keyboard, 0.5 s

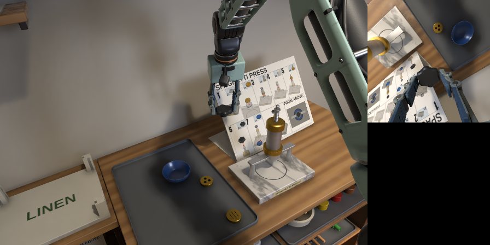R 88 438 736, -2 98 22, -100 0 -9, 56. Base. Camera 679, -5 55 83, 100 10 0

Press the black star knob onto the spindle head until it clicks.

> d92 r61 s45 e6 x10
